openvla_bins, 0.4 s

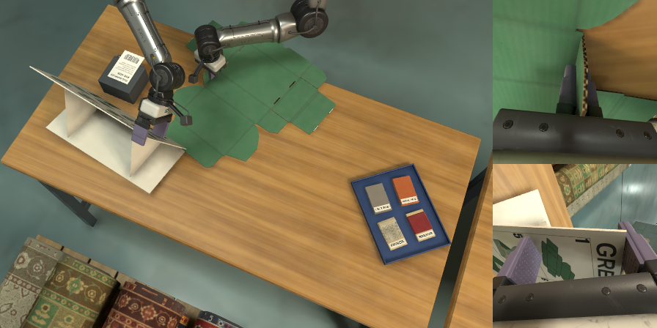R -266 -79 1352, -35 87 36, -35 24 -91, 94. L -117 -312 1680, 2 40 92, -76 -59 27, 3. Base. Camera 1449, -1 -39 -92

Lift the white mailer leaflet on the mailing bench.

131 126 127 128 128 128 255 128 128 128 128 128 128 0 128 128 128
